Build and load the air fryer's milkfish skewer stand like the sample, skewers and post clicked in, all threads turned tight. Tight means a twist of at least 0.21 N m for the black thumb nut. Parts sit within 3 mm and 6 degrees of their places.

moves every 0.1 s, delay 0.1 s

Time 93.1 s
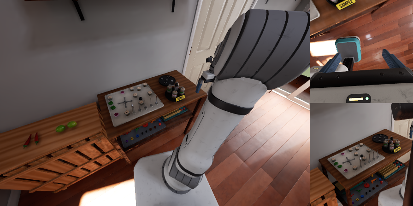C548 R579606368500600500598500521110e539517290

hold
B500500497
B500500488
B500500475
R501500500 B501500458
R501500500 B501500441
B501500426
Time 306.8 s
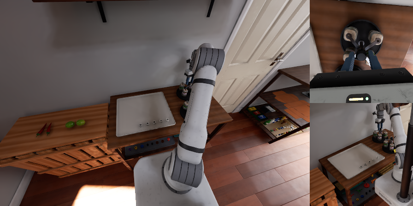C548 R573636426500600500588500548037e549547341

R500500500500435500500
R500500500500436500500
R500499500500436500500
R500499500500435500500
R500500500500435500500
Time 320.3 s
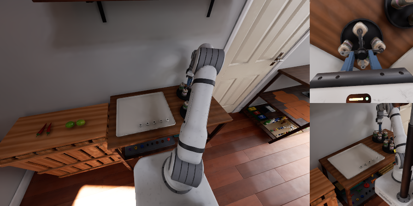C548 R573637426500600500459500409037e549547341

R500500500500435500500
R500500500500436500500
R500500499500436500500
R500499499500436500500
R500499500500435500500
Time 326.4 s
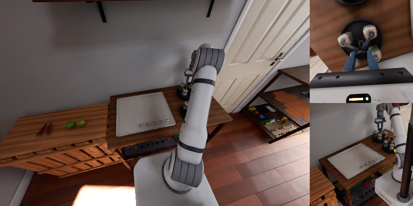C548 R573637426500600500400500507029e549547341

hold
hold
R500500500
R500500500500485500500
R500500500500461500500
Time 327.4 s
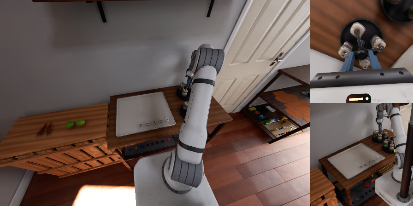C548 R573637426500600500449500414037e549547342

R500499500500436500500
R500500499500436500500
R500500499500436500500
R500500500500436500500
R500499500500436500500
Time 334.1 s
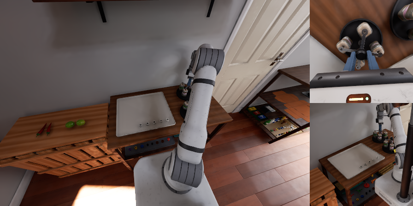C548 R573637426500600500461500408029e549547342

hold
hold
R500500500500501500537
hold
hold
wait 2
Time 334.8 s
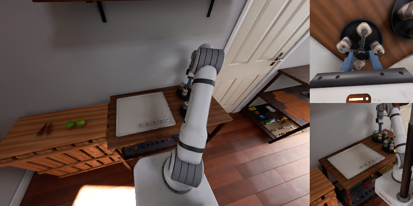C548 R573637426500600500460500408044e549547342

hold
hold
hold
R500495500
R500486500
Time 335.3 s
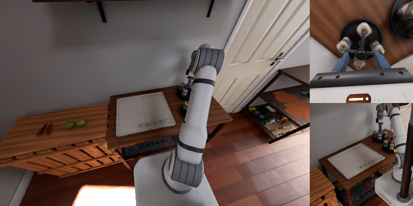C548 R573637426500600500459500409065e549547342

R500473499
R499463496
R498458490
R495458480
R492464471
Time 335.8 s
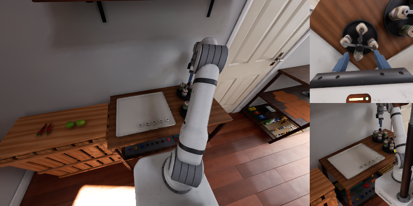C548 R572622424500600500459500409065e548543337

R491471467
R492480470500500500500
R494486477
R496492485
hold
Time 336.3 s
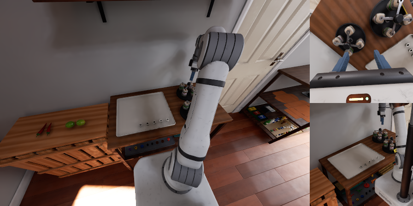C548 R569610410500600501459500409065e544531323

hold
hold
hold
hold
hold
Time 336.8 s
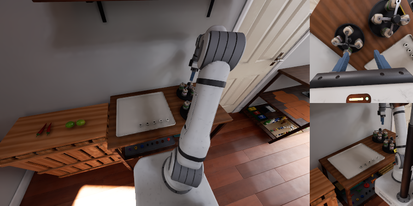C548 R568610409500600500459500409065e544530322

hold
hold
hold
hold
hold
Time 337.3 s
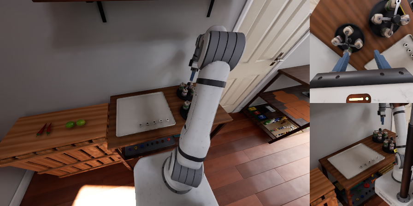C548 R568610409500600500459500409065e544530322

done
